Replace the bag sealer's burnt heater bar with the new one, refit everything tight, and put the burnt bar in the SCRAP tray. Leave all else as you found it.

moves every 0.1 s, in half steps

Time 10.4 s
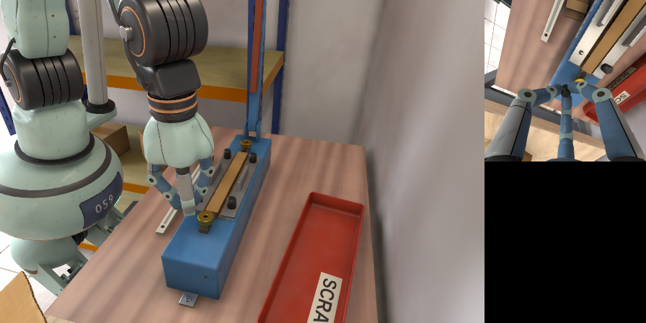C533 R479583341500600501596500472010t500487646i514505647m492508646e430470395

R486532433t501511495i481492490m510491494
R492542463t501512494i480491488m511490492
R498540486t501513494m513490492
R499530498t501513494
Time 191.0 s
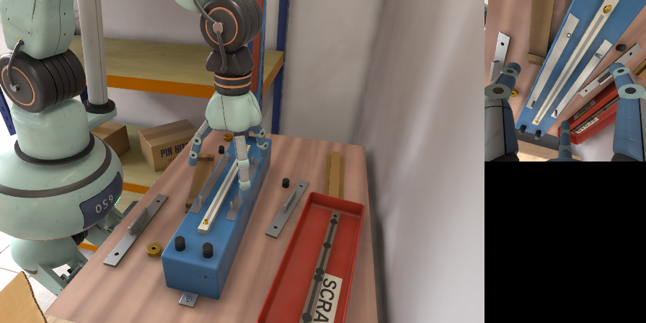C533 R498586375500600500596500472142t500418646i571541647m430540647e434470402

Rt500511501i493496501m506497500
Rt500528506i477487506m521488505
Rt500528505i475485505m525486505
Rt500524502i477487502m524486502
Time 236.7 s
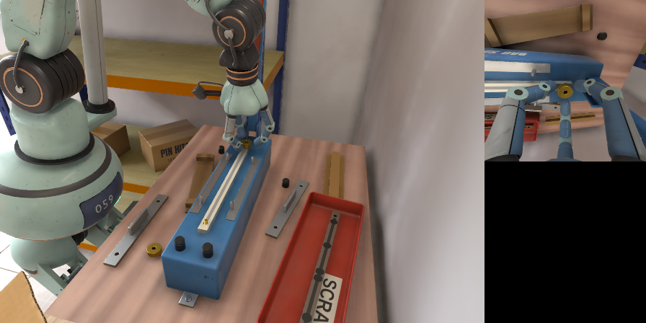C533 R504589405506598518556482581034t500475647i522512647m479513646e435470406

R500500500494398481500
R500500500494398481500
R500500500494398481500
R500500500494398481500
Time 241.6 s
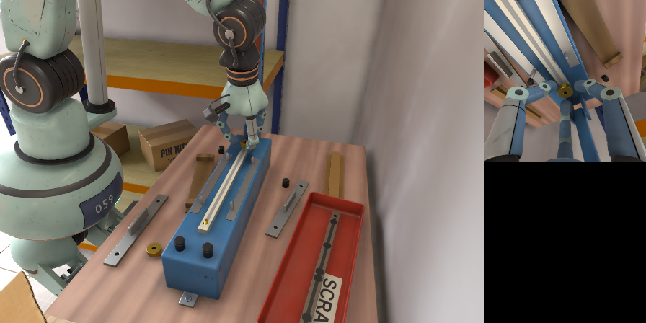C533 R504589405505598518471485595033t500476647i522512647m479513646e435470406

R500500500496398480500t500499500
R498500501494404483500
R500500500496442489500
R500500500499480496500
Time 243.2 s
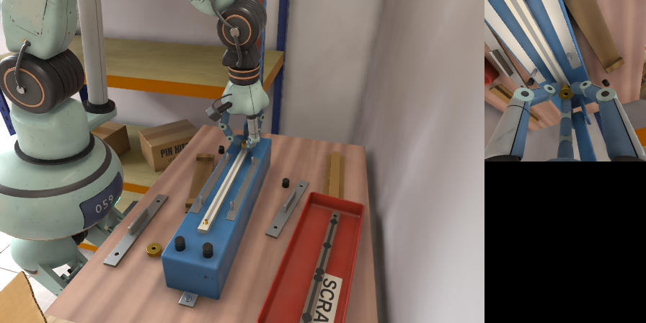C533 R504590405504599512476489596019t500483646i516509646m485510646e436471406

R500498500504602513500
R498498501504604513500m522484485
R498498501505604515500i475489485m520483486
R498498501507602515500
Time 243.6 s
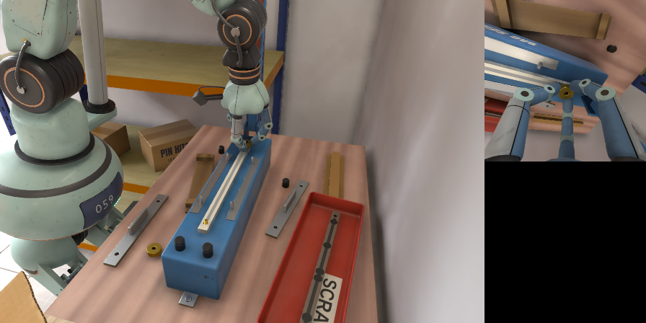C533 R504590405504599513551487585020t500483646i518505646m488514646e436471406

R498498501506604513500i473492484m518480486
R500498500504602513500i473496485m516476485
R502498499505602515500i472500486m515473485
R502498499504602513500i473500487m515473485
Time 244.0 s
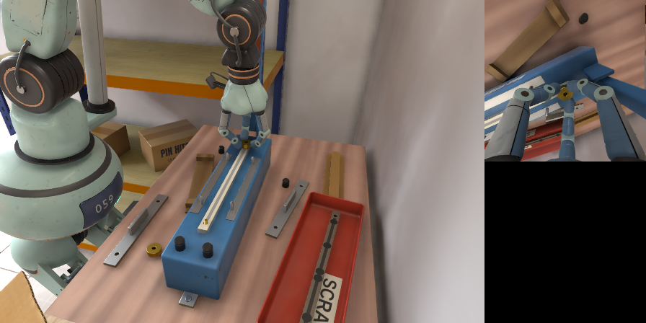C533 R504590406504599513596493526019t500483646i516502645m488515646e436471406

R501500497504596513500i474501487m515473485
R501502497502562508500i477502490m515472485
Ri477503490m515471484
hold
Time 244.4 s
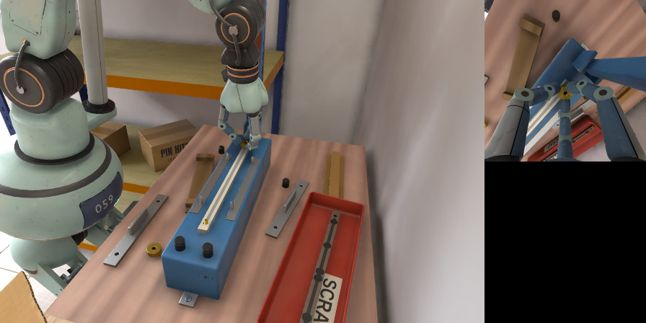C533 R504589405504599513599497489018t500483647i515503644m484509647e435470406

R501504497501502502500i475504489m519477483
Rm522485484
Ri479489487m518505493
Rt500512494i481488488m516504495
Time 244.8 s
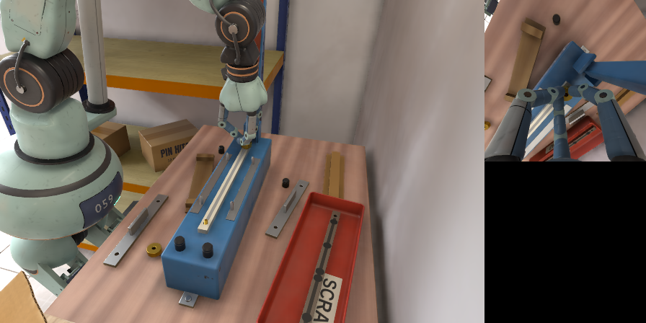C533 R503588406503599514599498488007t500491643i510508644m491493639e435470407

R506506492503500497500t500505497i489491492m510505498
R505504490507492496500t500494502i501499499m497510504
R506504492504456488500t500486504i510505502m488516507
R504504492499420484500t500486503i511506502m487516506
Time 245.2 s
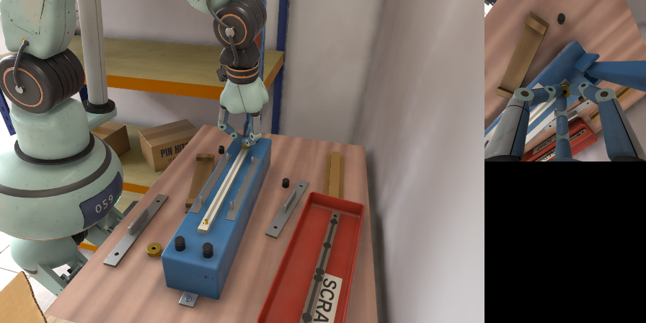C533 R504588405505598518600495501010t500487644i513507644m490498641e435470406

R501508497494402481500t500486503i510506502m486515506
R502508499493396479500i504502501m484515507
R502506499494396481500t500499500m483516508
R500506500494398481500m483516508
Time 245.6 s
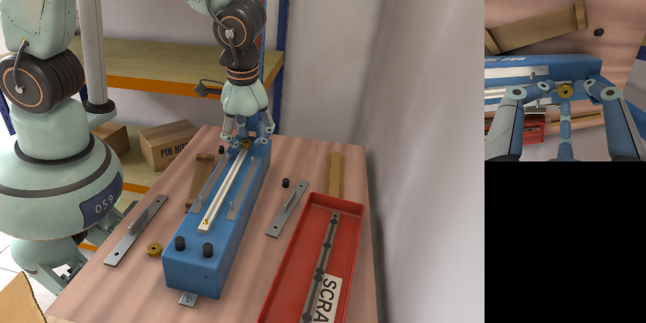C533 R504589405505598518564483575038t500474647i522512647m475516647e435470406

R501502502496398480500m498501501
R498500501496398480500m504496499
R500500500494400481500m506494498
R500500500494400481500
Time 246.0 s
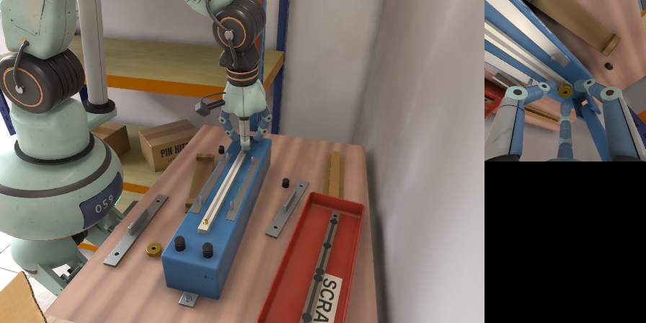C533 R504589405506598518501482598036t500475646i522512647m476514647e435470406

R500500500494400481500
R500500500494400481500
R500500500494398481500
R501500502494406483500
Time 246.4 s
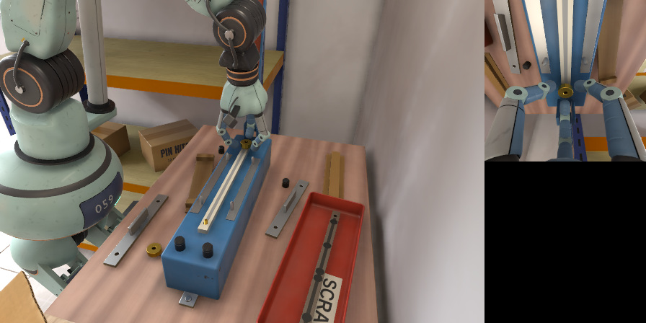C533 R504589405505598518425492566034t500475646i522512647m479512646e435470406

R500500500496442489500
R500500500499478496500
R498500501500496500500
Rm499503501
Rt500504500i495498500m504500501
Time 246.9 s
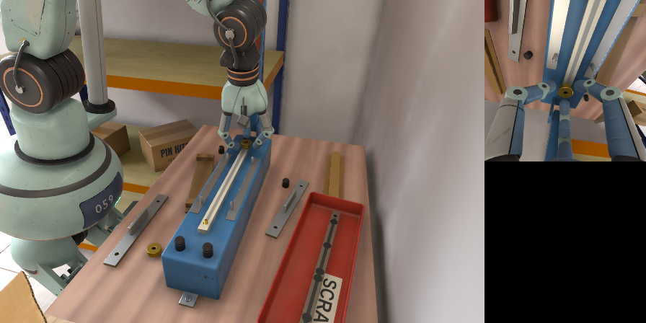C533 R504589405505598518414495552033t500475646i522512647m479511646e435471406

R498504501494500502500m504499500
R499506503490500503500t500504500i495497500m505498500
R501504502492500502500t500504500i495497500m505497500
R502500499496508501500t500504500i496497500m502499500
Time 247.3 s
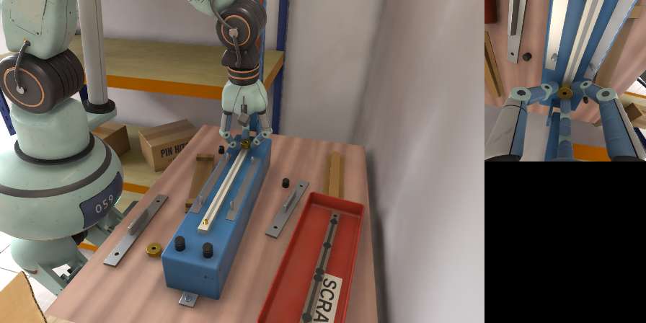C533 R504590405504599513415496552024t500480646i516510647m483510647e436471406

R499500498500542506500t500501500i499499499
R500500500504580511500t500506497i490494494m511493494
R500500500504600513500t500512494i483491490m518488489
R502500499504602513500t500515493i480491489m520484487
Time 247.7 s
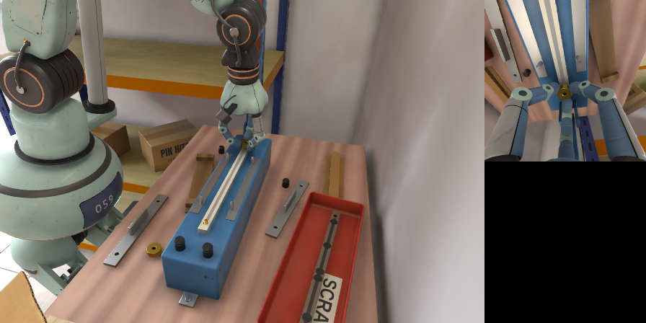C533 R504590405504599513451490586020t500481646i515507646m486513647e436471406

R502500499504602513500t500516492i478491488m519481486
R502500499504602513500t500518491i475493486m518478485
R502500499502602514500i474497486m517476485
R502502499503602516500i473500486m512475487
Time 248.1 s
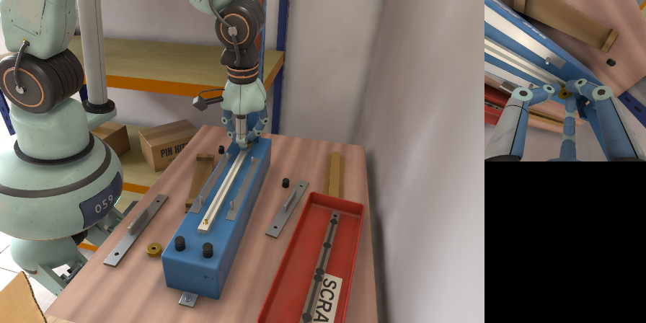C533 R504589405504599513516486598017t500483645i515500644m492515644e435470406

R506504498504602513500i476504489m511472486
R508504498504602513500t500515492i480497489m515479487
R507504496502602514500
R508502493502602514500i481500490m509478490
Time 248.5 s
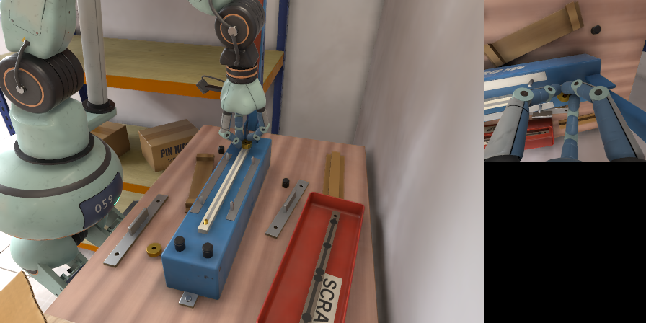C533 R503589406503599513585490551014t500485644i511495641m502517641e436471406

R508502493502602512500m502478494
R506500494504596511500t500515493i482502492m504479493
R506498492502560506500
R506498492501522502500
